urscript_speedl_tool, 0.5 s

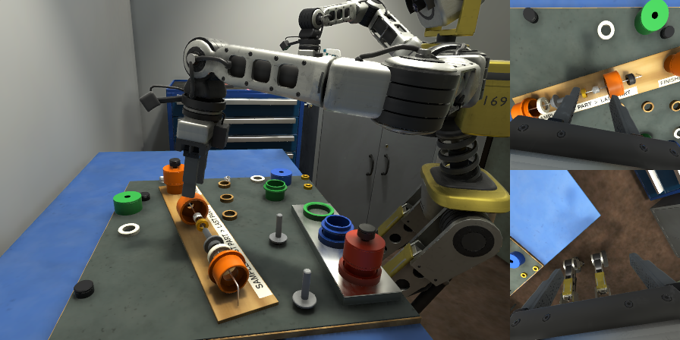R 169 126 1098, 0 100 0, 31 0 95, 110. L -101 228 529, -15 99 1, 9 0 100, 50. Base. Camera 1170, 1 35 94, 100 -3 0

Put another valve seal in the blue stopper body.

speedl(in_tool([0.000, 0.000, 0.000, 0.00, 0.00, 0.00]), a=5) # right
rq_move(0) # right
speedl(in_tool([0.184, -0.003, 0.118, -0.07, 0.13, 0.33]), a=5) # left
rq_move(138) # left
set_base([0.000, 0.000, 0.000])
